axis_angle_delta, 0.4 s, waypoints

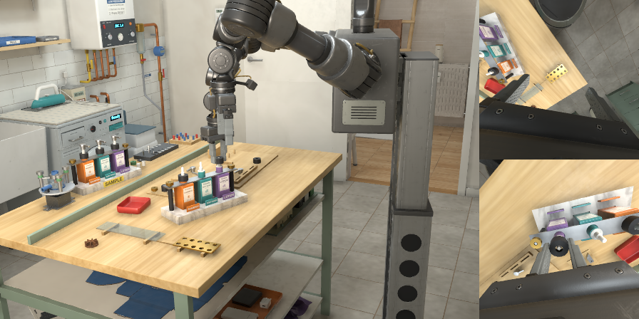R 524 -31 162, 0 0 -100, 63 78 0, 33. L 420 291 335, 0 0 -100, -39 92 0, 110. Base. Camera 96 1659 709, 19 -93 -30, -98 -19 -3

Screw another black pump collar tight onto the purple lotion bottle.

right position: 0.0 0.1 -1.6; rotation: 0.56 -0.80 0.24 0.1; gripper: 0.0
left position: 0.0 0.0 0.0
base: 0.0 0.0 0.0
